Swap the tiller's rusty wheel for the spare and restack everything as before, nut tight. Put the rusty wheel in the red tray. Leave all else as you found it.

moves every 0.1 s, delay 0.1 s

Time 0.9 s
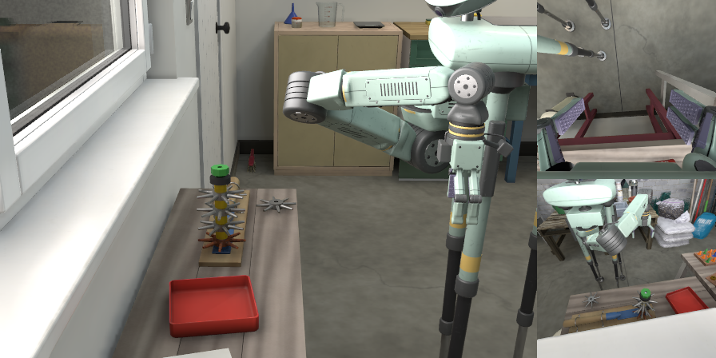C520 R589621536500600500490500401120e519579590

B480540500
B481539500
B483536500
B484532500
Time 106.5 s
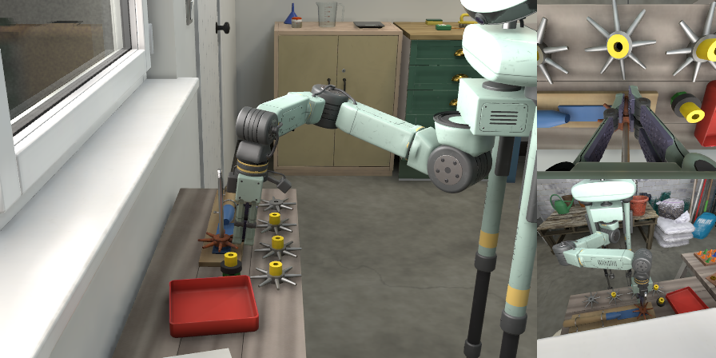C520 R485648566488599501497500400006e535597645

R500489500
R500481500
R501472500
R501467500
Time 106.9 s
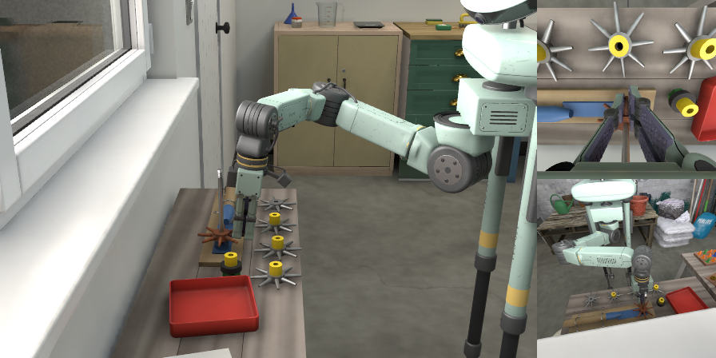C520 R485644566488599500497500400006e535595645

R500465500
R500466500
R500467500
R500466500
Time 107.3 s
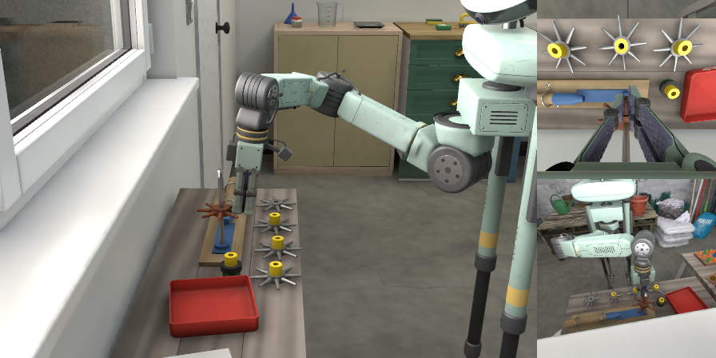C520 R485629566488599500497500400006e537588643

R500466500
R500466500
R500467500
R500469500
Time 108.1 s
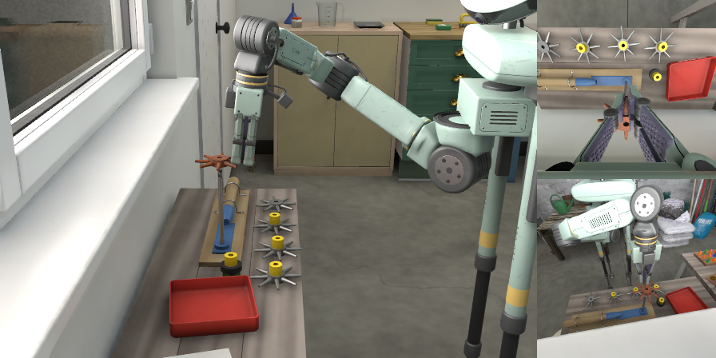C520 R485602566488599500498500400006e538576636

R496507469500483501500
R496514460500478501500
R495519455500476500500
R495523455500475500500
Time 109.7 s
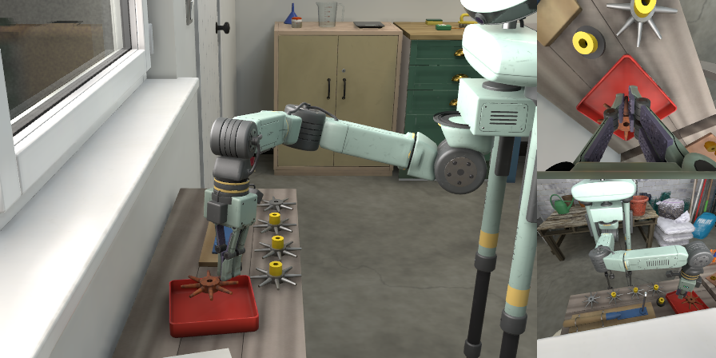C520 R479642517493599491580500440006e518599604

hold
hold
hold
R501506500
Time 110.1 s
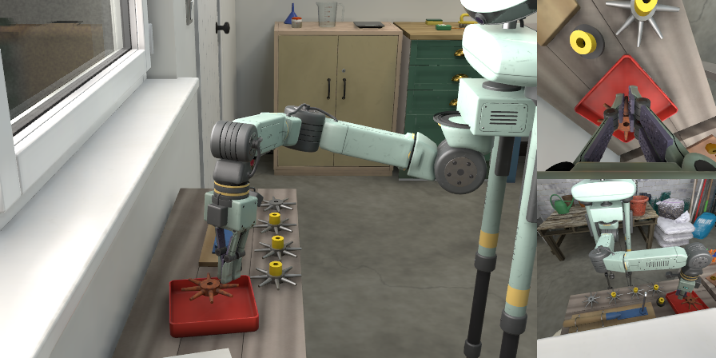C520 R479643517493599491580500440006e518600604

R501513500499501500500
R500517500
R500516500
R500514500
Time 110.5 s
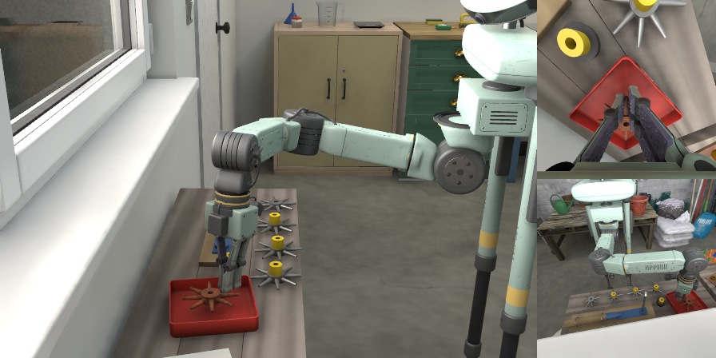C520 R479648517493599490579499439006e517602605

R500512500
R500508500
R500504500
hold
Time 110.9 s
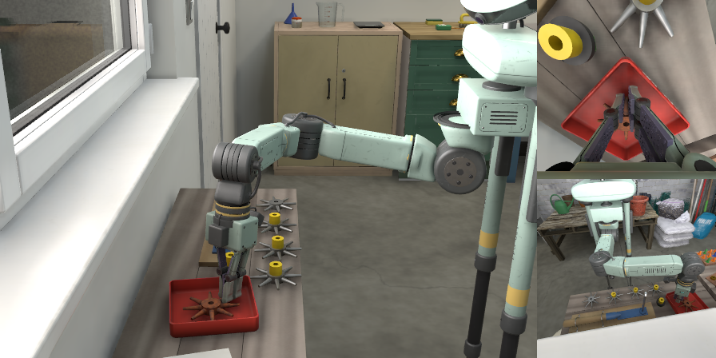C520 R479653517493599490579499439006e517605606

hold
R500500500
hold
R500500500500500501510
R500500500500500501507
R500500500500500500500
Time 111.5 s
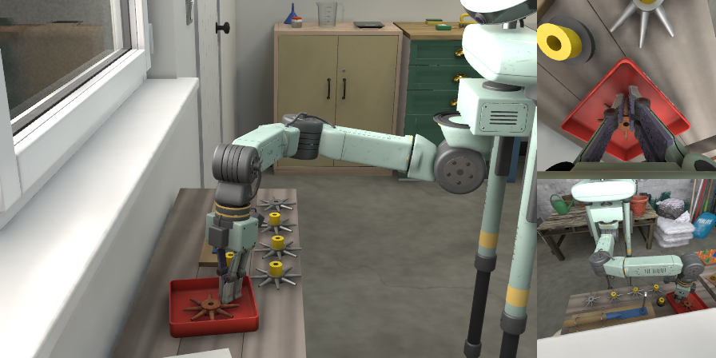C520 R479653517493599490579500439006e517605606

hold
R500499500
R500494500
R500488502
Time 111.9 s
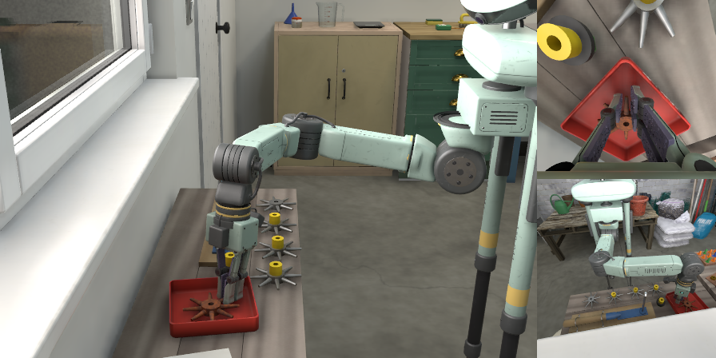C520 R479653517492599490579500439013e517605606

R503479509500502500500
R506471520500504500500
R510473533500506500500
R512481543500508500500
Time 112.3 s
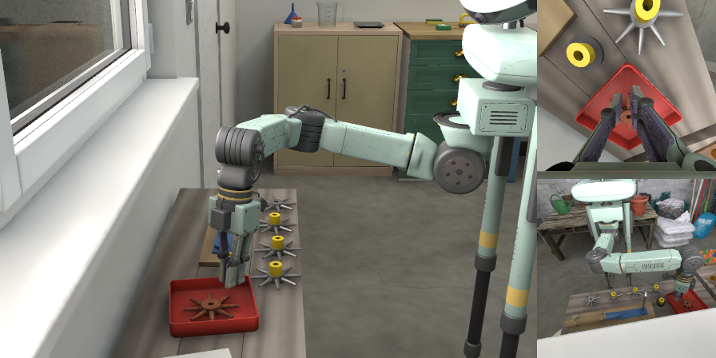C520 R480644521492599490578500437013e518600610

R514487550501510499500
R515491551500510499500
R515495551500510499500e520503546
R516497552501510499500
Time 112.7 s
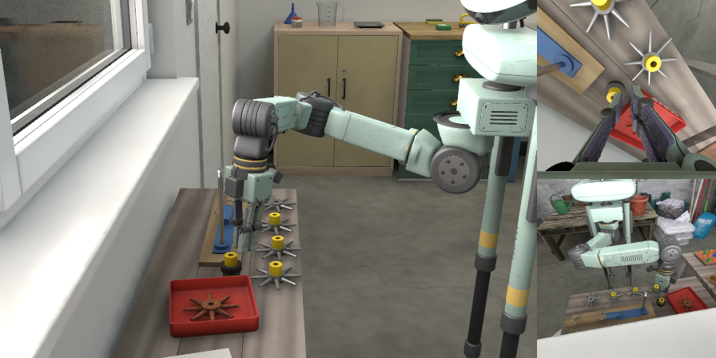C520 R486638539491599491570500428013e525597629

R516499551501509499500
R515500553500510499500
R515502553500510499500
R515503551501510499500
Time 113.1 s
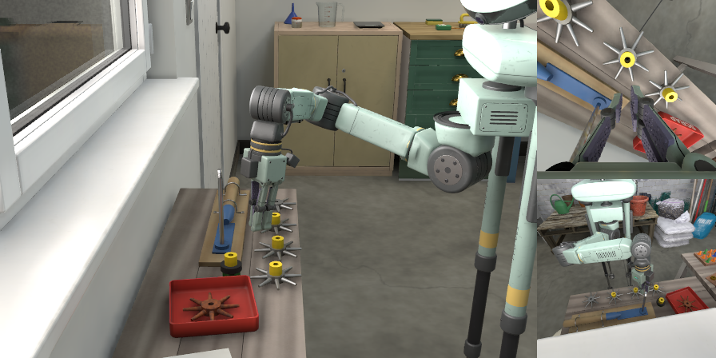C520 R493637561489599492558500419013e537599648

R515503550501510499500
R516504552500510499500
R515504552500510500500
R515505553501510500500
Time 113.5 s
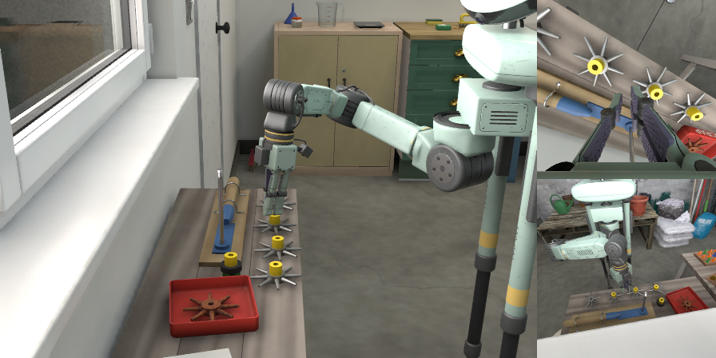C520 R501638586489599494544500410013e553602664

R515506552501510499500e547501526
R515507550500509499500e550495522
R515507550500509500500e550500519
R515508550501510500500e547507516
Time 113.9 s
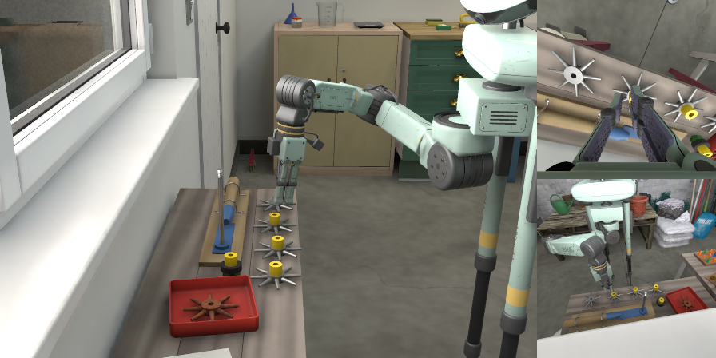C520 R508641609488599496530500404013e574603676

R513510546501509499500
R511510540500507499500
R508509530500506500500
R505508517501504500500
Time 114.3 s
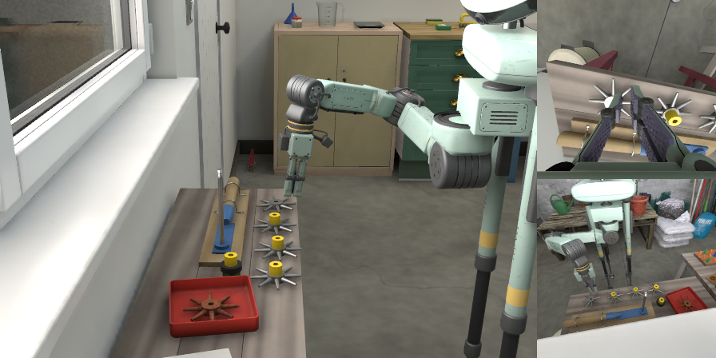C520 R514645629488599497517499401013e593608681

R502507507
R501506502
R500504500
R500502500
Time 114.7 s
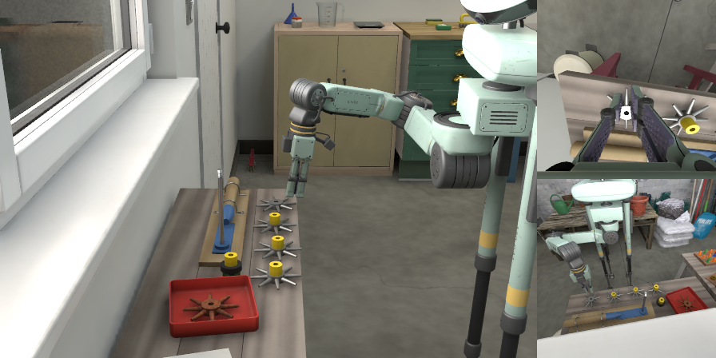C520 R516648634488599498513500401013e597610682

R500501500
hold
hold
R500505499
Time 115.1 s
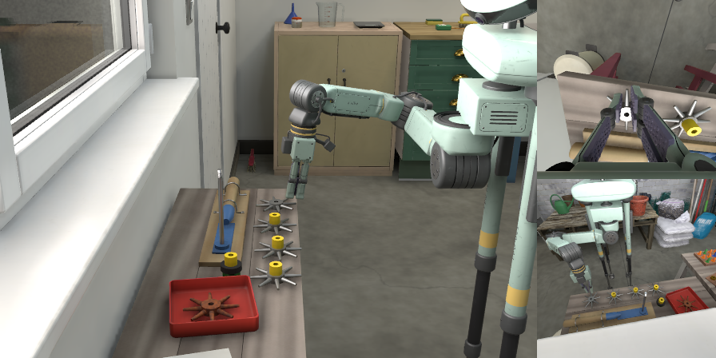C520 R516649634488599499513500401013e597610682

R499510499
R499512500
R500511500
R500507500
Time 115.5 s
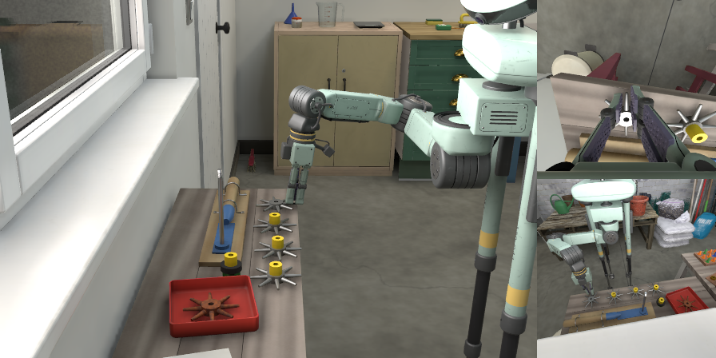C520 R515652634488599499513500401013e597612682

R500504500
R500502500
hold
hold
R500500500500500500487
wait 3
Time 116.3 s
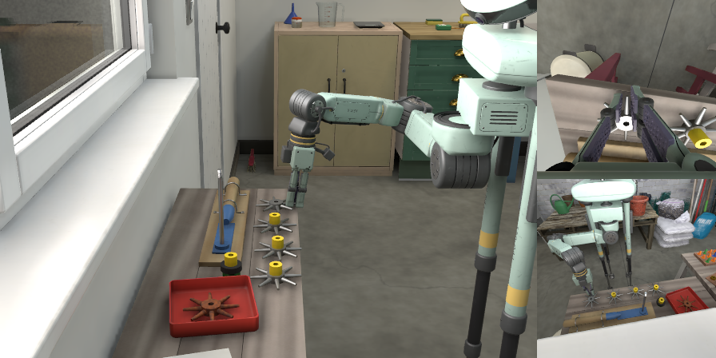C520 R515654634488599498513500401013e597613682

hold
hold
hold
hold
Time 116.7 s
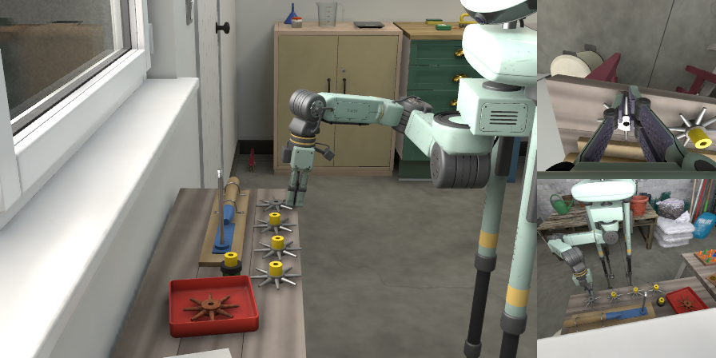C520 R515654634488599498513500401006e597613682

hold
hold
R500496500
R500489500
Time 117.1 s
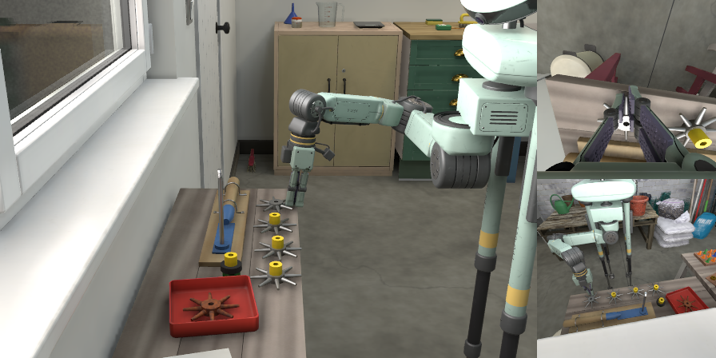C520 R515654634488599498513500401006e597613682

R498481497
R496475490500501500500
R492469481500502500500
R488464472500502500500
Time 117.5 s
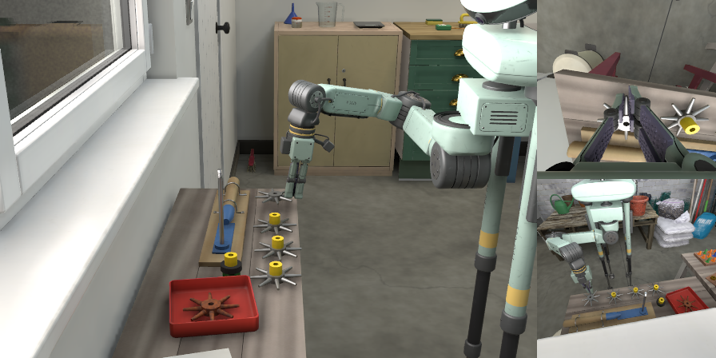C520 R515647632488599499513500401006e595609681

R485463466500502500500
R484464463500502500500
R484464461499503500500
R483465461499503501500
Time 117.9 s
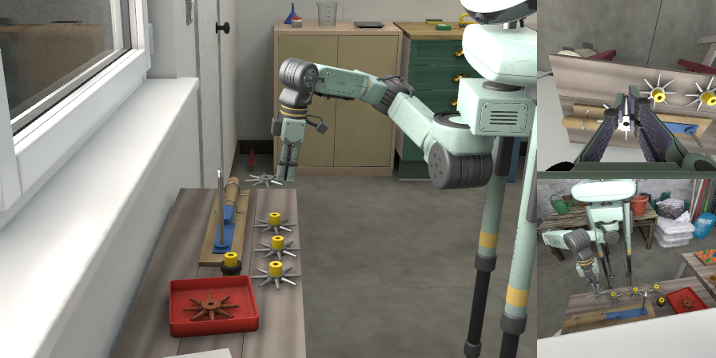C520 R508631618488599499509500400006e580596676

R483466460500503501500
R483468460
R483469459500502500500
R482470458499503500500
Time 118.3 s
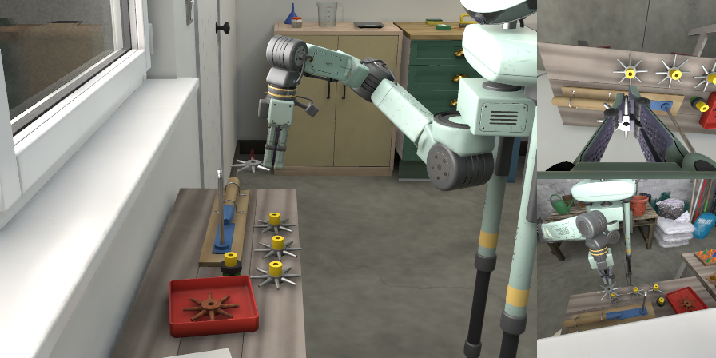C520 R501616600488599500505500400006e564583665

R481471457499503501500e474474464
R481473457500503501500
R482477458500503501500
R483483459500503501500e470497464
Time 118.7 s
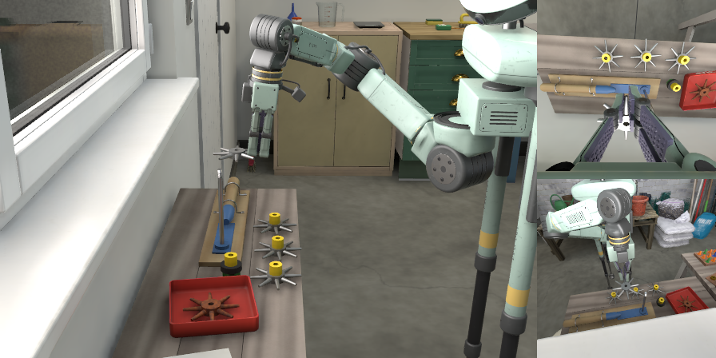C520 R492603582489599500501500400006e552572649

R486493466500503501500e473505471
R490506477
R494511489
R498510497
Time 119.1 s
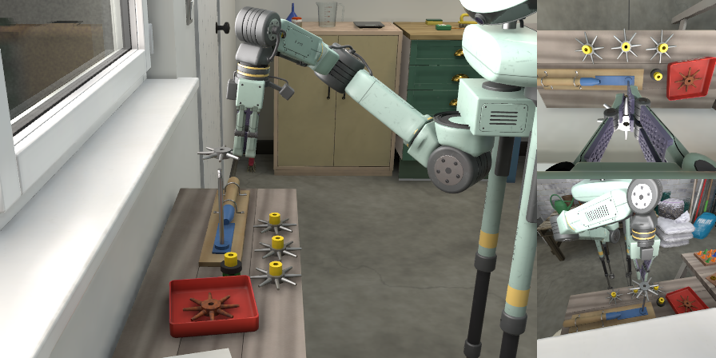C520 R486600567488599501497501400006e541572636

R500507499
R500504500
R500502500
hold
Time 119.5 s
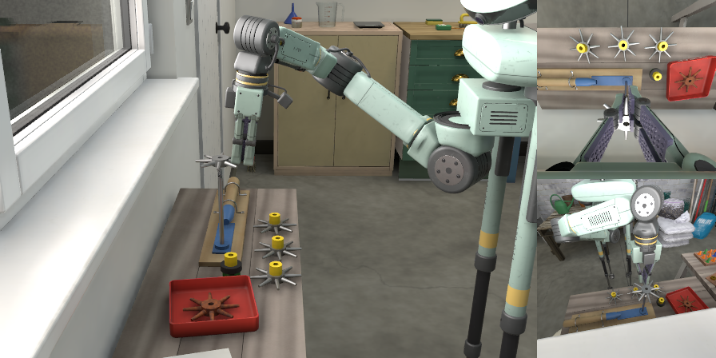C520 R485603566488599501497500400006e540573637

hold
R500500501
R500502501
R499504501
R499505500
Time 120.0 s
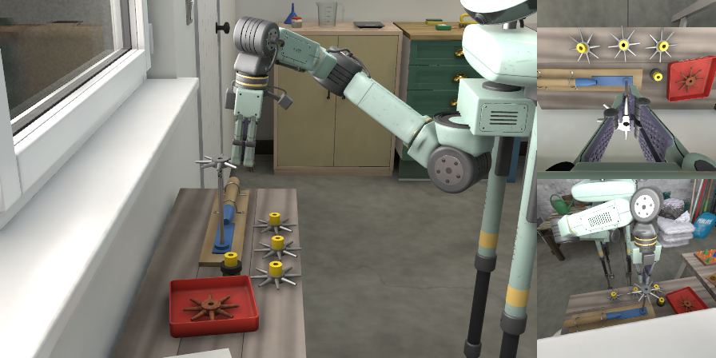C520 R485604566488599501497500400006e540573637

R500505500
R500505500
R500504500
R500504500
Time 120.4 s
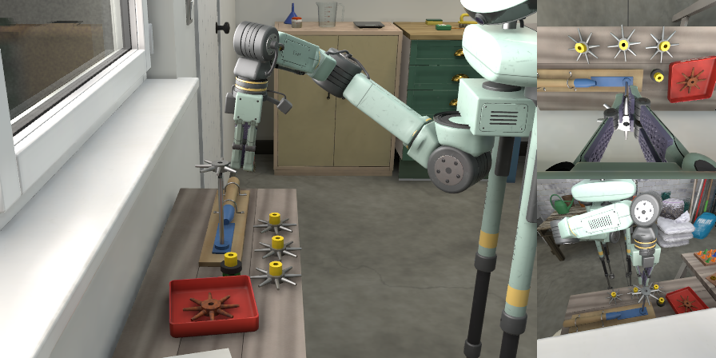C520 R485606567488599501497500400006e540574638

R500505500
R500505500
R500505500
R500505500
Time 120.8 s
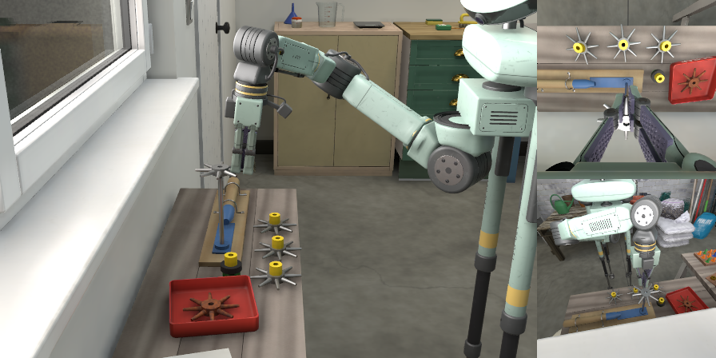C520 R485608566488599501497500400006e540575638

R500505500
R500505500
R500504500
R500502500
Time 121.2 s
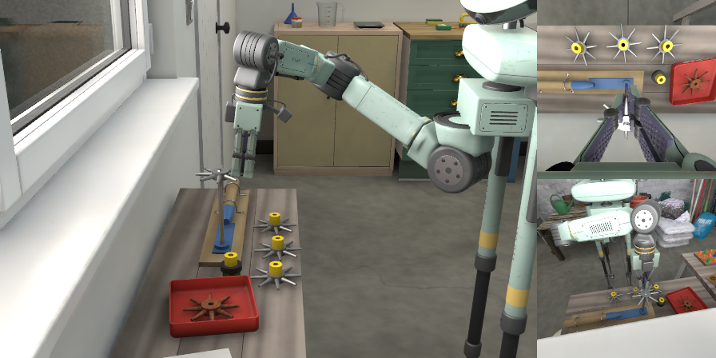C520 R485610566488599501497500400006e539576639

hold
R500500500
hold
R500501500
R500506500
R500513500
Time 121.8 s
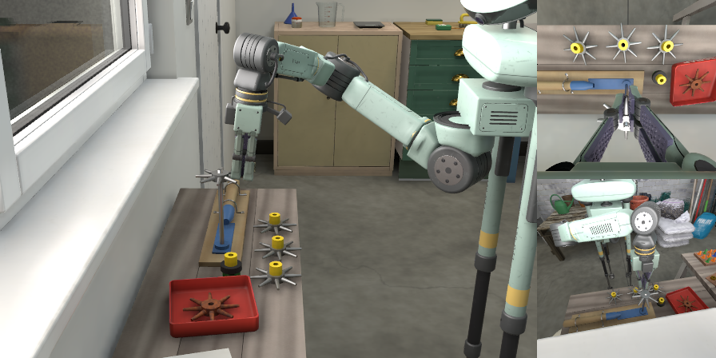C520 R485611566488599501497500400006e539577639

R500521500
R500528500
R500532500
R500533500
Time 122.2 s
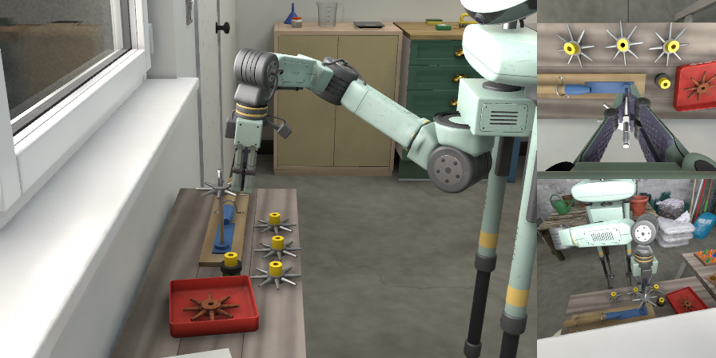C520 R485620566488599501497500400006e539581641

R500534500
R500533500
R500532501
R500531500
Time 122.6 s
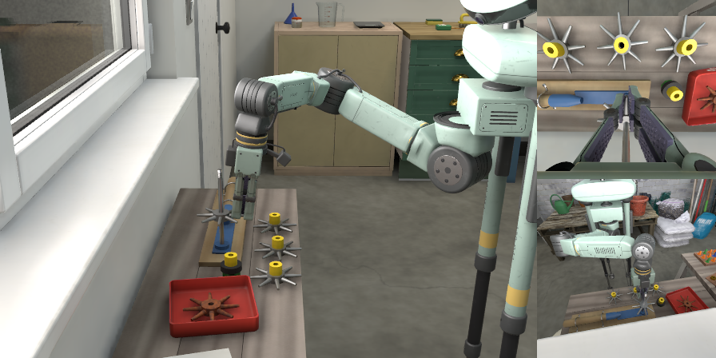C520 R485635566488599501497500400006e537587643

R500526500
R500518500
R500511500
R500506500
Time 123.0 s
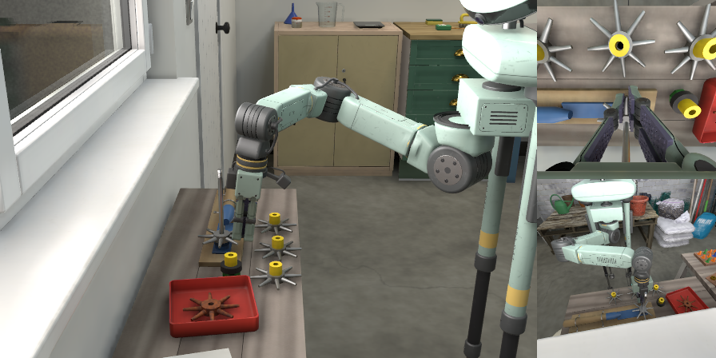C520 R485647566488599501497500400006e536593645

hold
hold
R500500500500500500510
R500500500500500500507
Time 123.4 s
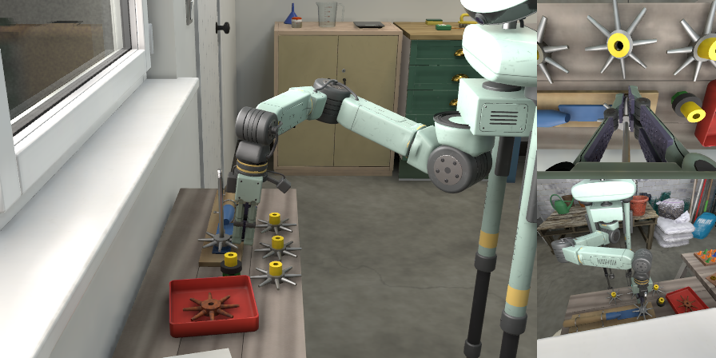C520 R485648566488599501497500400006e536593645

hold
hold
R500499500
R500494500
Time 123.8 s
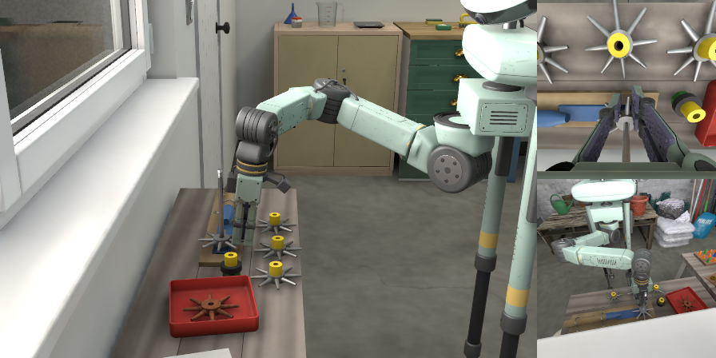C520 R485648566488599501497500400016e536593645

R501489501
R504486508500499502500
R509486516500499505524
R516487527500498508500
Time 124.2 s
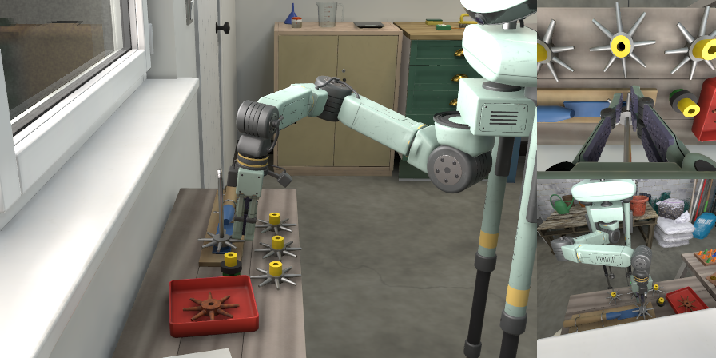C520 R486644568487599501497500400013e538592646

R520490536500496510500
R523493542499495511500
R523495542499496511500
R523498541500496511500
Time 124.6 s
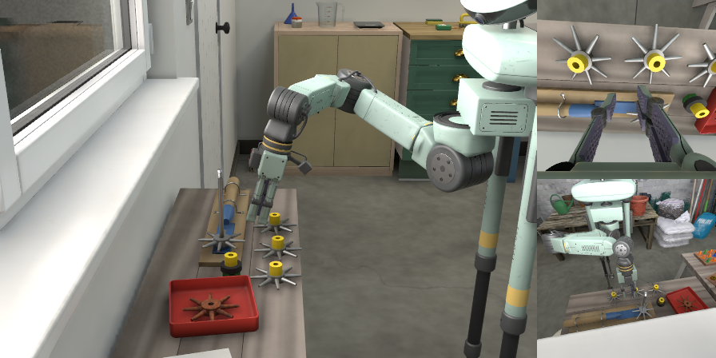C520 R494640582472596499503500400037e554591662

R521502537500496510500
R516506529500497507500
R510509519500498504500
R505509509500499502500
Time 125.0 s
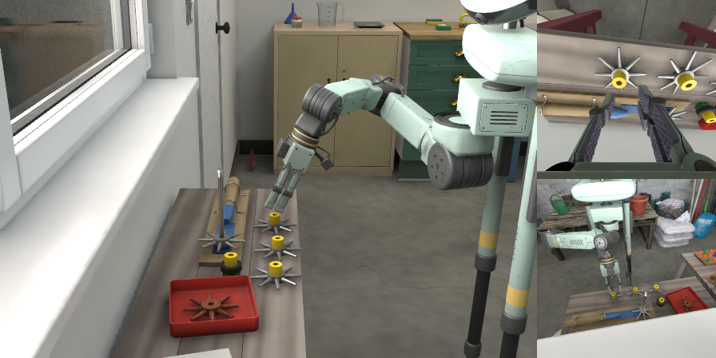C520 R503640598458591497508500400037e577598676

R502507503
R500504500
R499503500
hold
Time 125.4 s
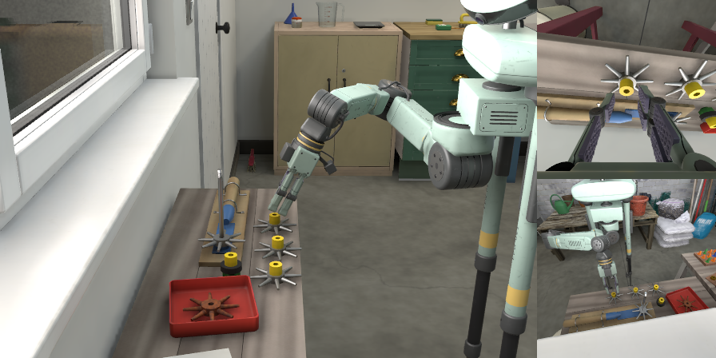C520 R505643600456590496509500400037e581601677

hold
hold
R500505500
R500510501
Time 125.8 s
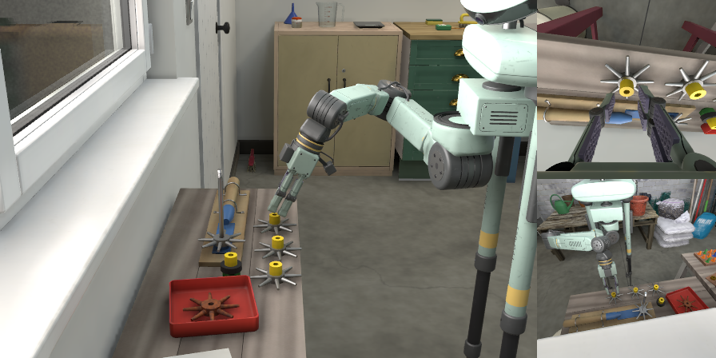C520 R504644600456590496509500400037e581601677

R499511501
R500510500
R500508499
R500504500
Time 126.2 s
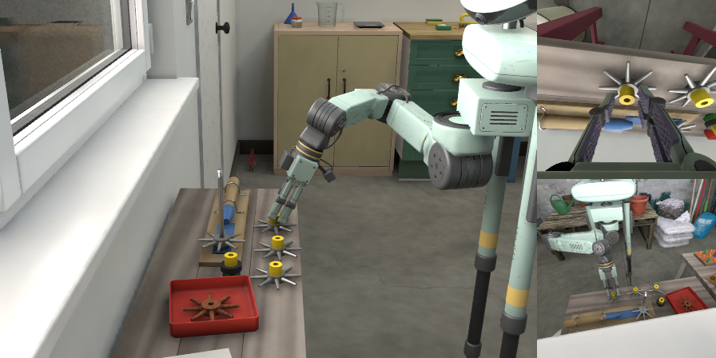C520 R504648601456590496509500400037e581603678

R500502500
hold
hold
hold
R500500501500500500481
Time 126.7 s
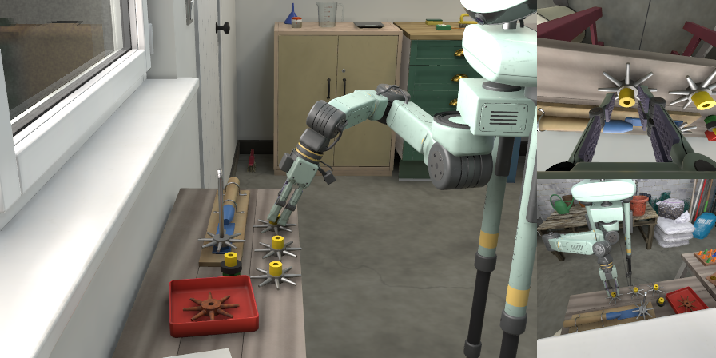C520 R504649601456590496509500400037e581604678

hold
R500500500
hold
hold
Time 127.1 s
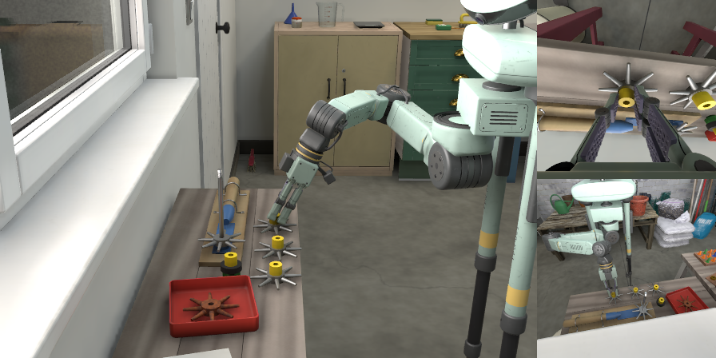C520 R504649601456590496509500400025e581604678

hold
R500500500500500500493
R500500500500500500504
R500496500
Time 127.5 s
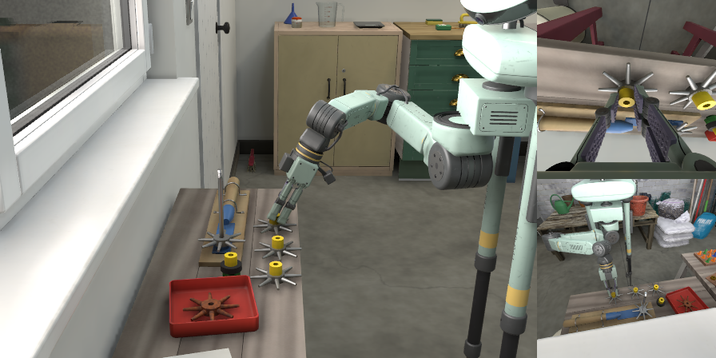C520 R504649601456590496509500400024e581604678

R500489500
R498480497
R494471493
R488464487
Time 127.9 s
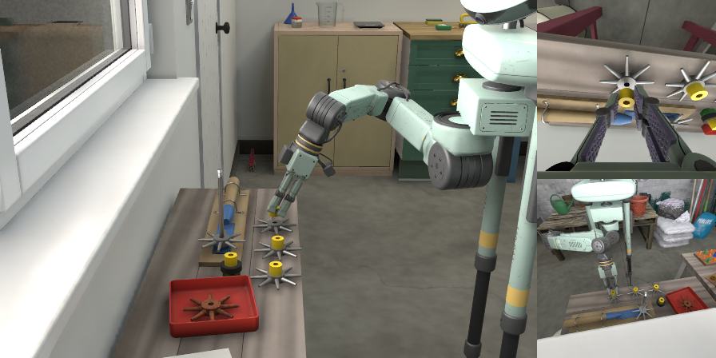C520 R504644600456590496509500400024e580601677

R483459480
R480459476
R478459474
R477460472
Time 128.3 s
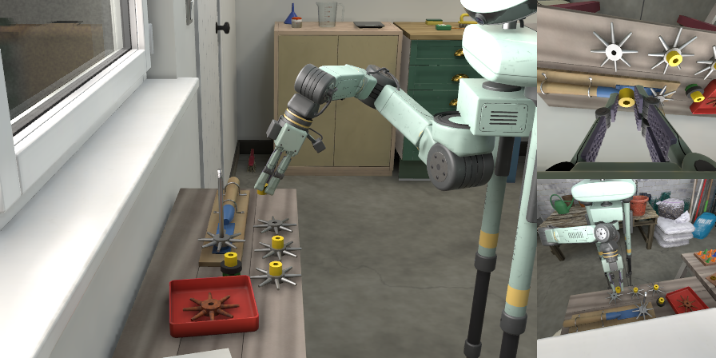C520 R497627593457590496509500400024e570590671

R477461471e470478472
R476463472e465491471
R475463471e465492468
R476469472
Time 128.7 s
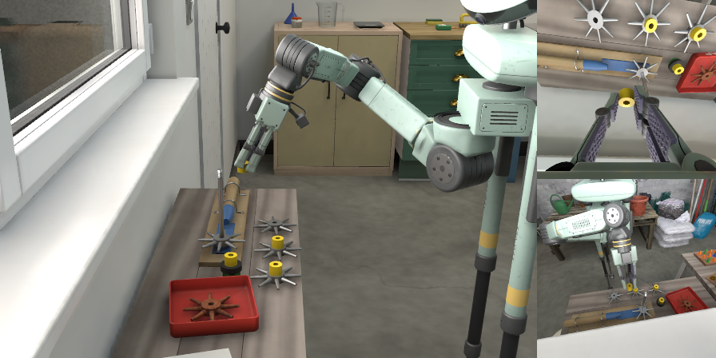C520 R487610580457590496509500400024e555582658

R478475474
R483486479
R488497485e486502486
R493504492e488511494
